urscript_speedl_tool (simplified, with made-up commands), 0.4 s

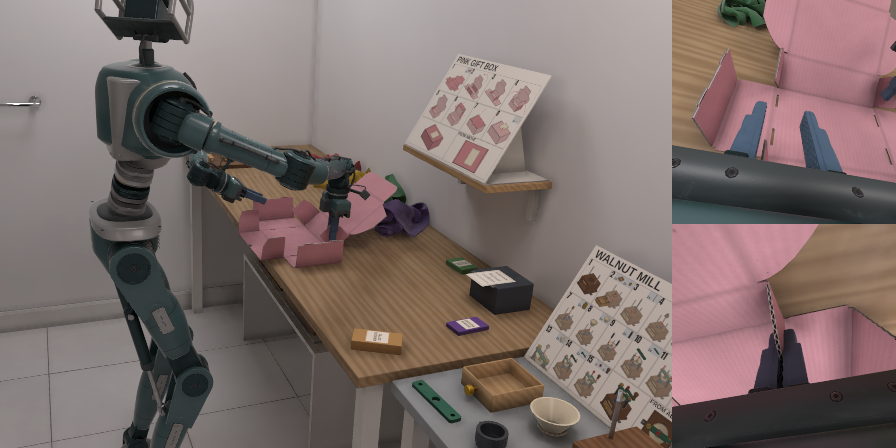R 28 731 1926, -7 100 -2, 41 1 -91, 2. L -200 675 2071, 84 43 34, 38 -2 -93, 36. Base. Camera 1586, 2 34 94, 100 -6 0

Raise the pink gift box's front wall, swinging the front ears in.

right: speedl(in_tool([0.000, 0.000, 0.000, 0.00, 0.00, 0.00]), a=5)
right: rq_move(255)
left: speedl(in_tool([-0.123, -0.001, -0.002, 0.00, 0.04, 0.01]), a=5)
left: rq_move(254)
set_base([0.000, 0.000, 0.000])
